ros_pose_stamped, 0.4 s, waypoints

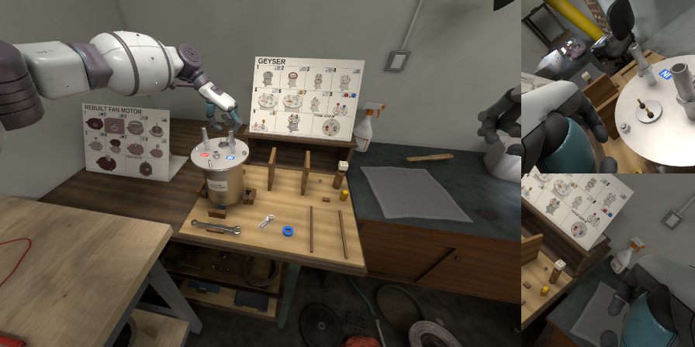R 637 -386 371, 0 1 -100, 98 19 0, 11, tips 24 36 133, 26 80 136, 9 54 93. L 855 267 231, 1 -4 -100, 10 99 -4, 11, tips 25 -36 134, 26 -80 135, 8 -55 93. Base. Head 11 40. Camera 226 16 580, 76 14 -64, 19 -98 0
right_pose: {position: {x: 0.6371, y: -0.3858, z: 0.3709}, orientation: {x: -0.635, y: -0.773, z: -0.004, w: 0.002}}
right_gripper: {position: 0.0108}
right_thumb: {thumb_x: 0.0239, thumb_y: 0.0362, thumb_z: 0.1330}
right_index: {index_x: 0.0262, index_y: 0.0804, index_z: 0.1356}
right_middle: {middle_x: 0.0087, middle_y: 0.0544, middle_z: 0.0930}
left_pose: {position: {x: 0.8552, y: 0.2666, z: 0.2315}, orientation: {x: 0.048, y: 0.999, z: -0.021, w: 0.007}}
left_gripper: {position: 0.0111}
left_thumb: {thumb_x: 0.0248, thumb_y: -0.0359, thumb_z: 0.1338}
left_index: {index_x: 0.0262, index_y: -0.0803, index_z: 0.1354}
left_middle: {middle_x: 0.0080, middle_y: -0.0546, middle_z: 0.0930}
base: {forward: 0.0000, left: 0.0000, turn_left: 0.000}
head: {pan: 0.189, tilt: 0.694}

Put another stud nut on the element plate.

right_pose: {position: {x: 0.6373, y: -0.3856, z: 0.3707}, orientation: {x: -0.635, y: -0.773, z: -0.003, w: 0.002}}
right_gripper: {position: 0.0112}
right_thumb: {thumb_x: 0.0238, thumb_y: 0.0361, thumb_z: 0.1330}
right_middle: {middle_x: 0.0087, middle_y: 0.0544, middle_z: 0.0925}
left_pose: {position: {x: 0.8831, y: 0.2824, z: 0.1967}, orientation: {x: -0.156, y: 0.987, z: -0.043, w: 0.011}}
left_gripper: {position: 0.0115}
left_thumb: {thumb_x: 0.0244, thumb_y: -0.0350, thumb_z: 0.1337}
left_index: {index_x: 0.0264, index_y: -0.0799, index_z: 0.1354}
left_middle: {middle_x: 0.0080, middle_y: -0.0546, middle_z: 0.0931}
base: {forward: 0.0000, left: 0.0001, turn_left: 0.000}
